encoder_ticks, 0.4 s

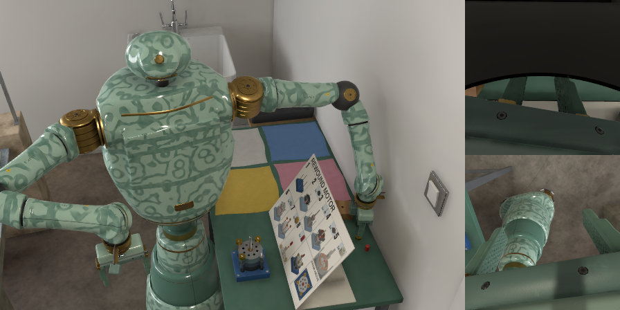R joints 98 53 -107 127 -122 93 -134, 355 -208 274, 0 1 -100, 1 -100 -1, 98. L joints 72 84 -124 85 104 -41 78, 254 576 54, 0 0 -100, 92 -39 0, 34. Torso joints 452. Base. Camera 1215 -180 1335, -74 23 -63, 32 95 -2
3163,2646,836,3488,656,3106,518,98,2865,3003,637,3020,3226,1586,2937,34,452,0,0,2048

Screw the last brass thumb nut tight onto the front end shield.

3163,2646,836,3488,656,3106,518,98,2852,2991,638,3006,3235,1599,2926,34,452,0,0,2048
